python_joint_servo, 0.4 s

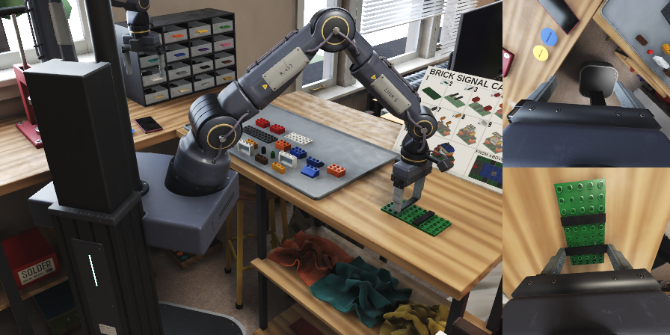R joints 53 36 -27 82 14 46 43, 219 -668 38, 0 0 -100, -83 56 0, 79. L joints -20 17 -9 98 -18 71 19, 433 185 269, 0 0 -100, 0 -100 0, 110. Torso joints 529. Base. Camera -863 -585 700, 84 27 -48, 29 -96 -3
right.servo_j([0.931, 0.637, -0.466, 1.427, 0.242, 0.802, 0.753])
right.gripper.move(0.079)
left.servo_j([-0.350, 0.296, -0.150, 1.703, -0.316, 1.235, 0.323])
left.gripper.move(0.110)
torso.move(0.529)
base.move(0.000, 0.000, 0.000)

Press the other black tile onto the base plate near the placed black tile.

right.servo_j([0.946, 0.657, -0.460, 1.410, 0.249, 0.797, 0.743])
right.gripper.move(0.069)
